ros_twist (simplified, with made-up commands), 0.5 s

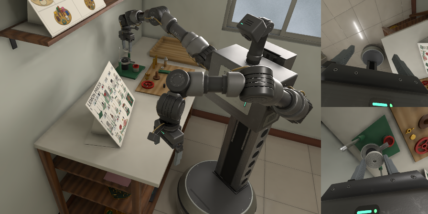R 194 -899 176, -1 1 -100, -24 97 1, 51. L 607 102 289, 0 0 -100, 0 -100 0, 110. Base. Camera 1032 587 1001, -49 -62 -62, -81 59 5

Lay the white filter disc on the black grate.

right_twist: {linear: {x: 0.023, y: -0.018, z: -0.029}, angular: {x: 0.00, y: 0.00, z: 0.00}}
right_gripper: {position: 0.041}
left_twist: {linear: {x: 0.000, y: 0.000, z: 0.000}, angular: {x: 0.00, y: 0.00, z: 0.00}}
left_gripper: {position: 0.110}
cmd_vel: {linear: {x: 0.000, y: 0.000}, angular: {z: 0.000}}
